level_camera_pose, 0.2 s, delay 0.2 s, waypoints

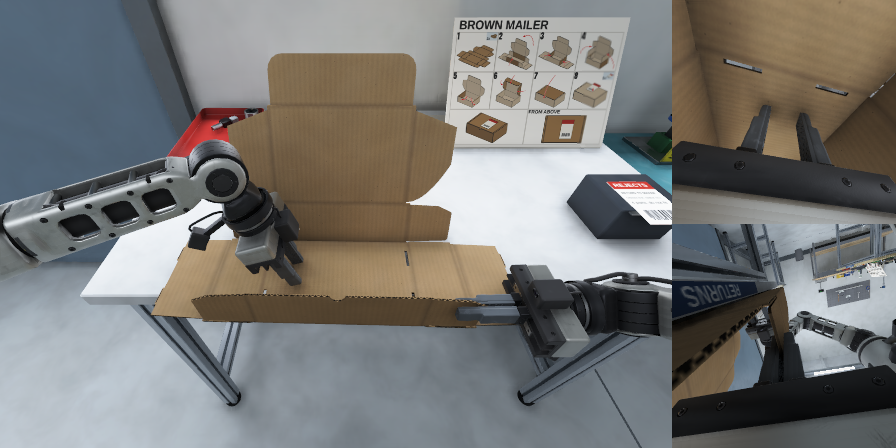R 174 366 202, -100 9 3, -3 -1 -100, 2. L -70 403 297, 34 94 1, -1 -1 100, 33. Base. Head 0 45. Camera 1221, 0 71 70, 100 0 0
R544592300400509503497499400002 L483601324534594501499499600033 B500500500 E500500

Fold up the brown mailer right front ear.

R543592304403519518475456414000 L483602324534594501499500600033
